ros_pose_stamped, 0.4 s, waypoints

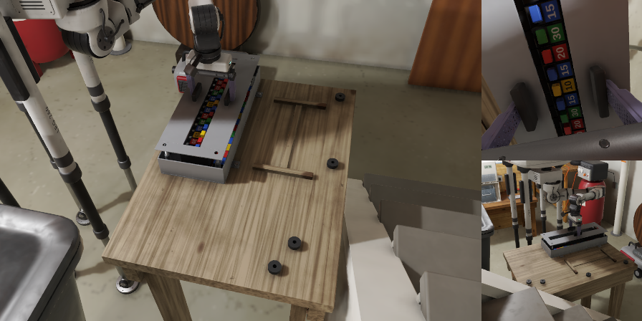R 546 -23 112, 0 0 -100, -98 18 0, 104. Base. Camera 711 -937 856, -7 67 -74, 100 7 -4
pose: {position: {x: 0.5458, y: -0.0228, z: 0.1116}, orientation: {x: -0.641, y: 0.767, z: -0.001, w: 0.002}}
gripper: {position: 0.1037}
base: {forward: 0.0000, left: 0.0000, turn_left: 0.000}

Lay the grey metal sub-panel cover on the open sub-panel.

pose: {position: {x: 0.5451, y: -0.0220, z: 0.1031}, orientation: {x: -0.641, y: 0.767, z: -0.001, w: 0.002}}
gripper: {position: 0.0949}
base: {forward: -0.0001, left: -0.0001, turn_left: 0.000}
